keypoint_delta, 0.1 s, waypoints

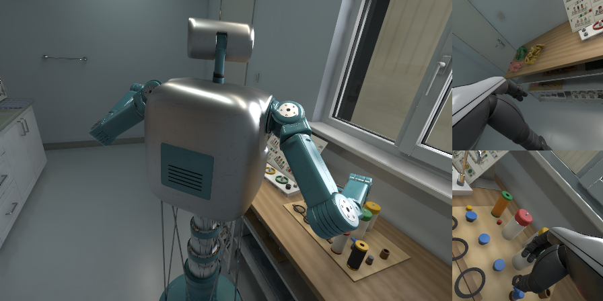R 546 599 740, -1 100 1, 74 0 67, 37, tips 15 21 125, 23 72 126, 6 72 125. L -345 460 1242, 0 100 0, -39 0 -92, 96, tips 15 12 123, 21 -106 124, 4 -106 125. Base. Camera 741, 4 43 90, 100 -8 0

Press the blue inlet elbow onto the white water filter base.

R539545456494500501510500495t500499500i500500500m500500500 L501500500 B500500500
